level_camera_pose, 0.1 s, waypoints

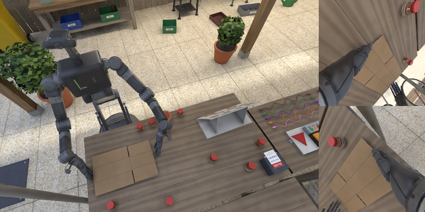R -498 1186 247, 90 43 10, -33 81 -49, 29, tips 56 104 74, 27 143 97, 5 153 102, -18 145 97, -40 123 85. L -133 1168 368, -85 19 -49, -34 -90 26, 29, tips 55 -104 74, 27 -144 97, 4 -153 102, -17 -145 98, -39 -121 88. Base. Camera 1281, -4 84 54, 100 5 0
R375797312590543510467581451029t500500500i500500500m500500500r500500500l500500500 L467792342415519451466410526029t500500500i500500500m500500500r500500500l500500500 B500500500

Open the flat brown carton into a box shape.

R374798311590543509466581452029t500499500m500500501 L466794341415519451466410526029i500499499m500501501l500498497 B500499500
